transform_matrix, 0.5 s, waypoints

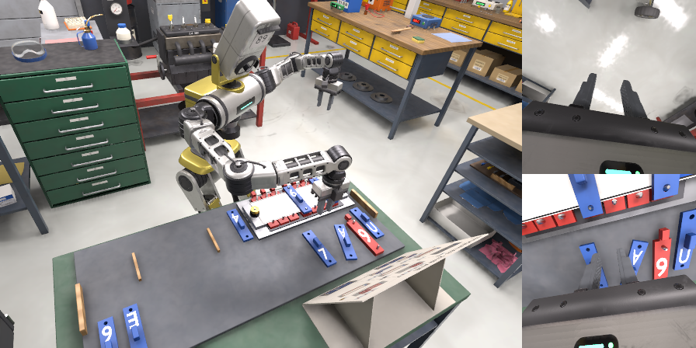R 529 -140 109, 0 0 -100, 50 87 0, 26. L 275 399 184, 0 0 -100, -100 10 0, 40. Base. Camera 712 -917 860, -38 68 -63, 84 53 7
right matrix: -0.866 0.500 -0.005 0.529 0.500 0.866 0.003 -0.140 0.006 0.000 -1.000 0.109; gripper: 0.026
left matrix: -0.098 -0.995 -0.001 0.275 -0.995 0.098 -0.003 0.399 0.003 0.001 -1.000 0.184; gripper: 0.040
base: 0.000 0.000 0.000

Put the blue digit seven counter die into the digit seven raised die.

right matrix: -0.866 0.500 -0.005 0.554 0.500 0.866 0.000 -0.216 0.004 -0.002 -1.000 0.083
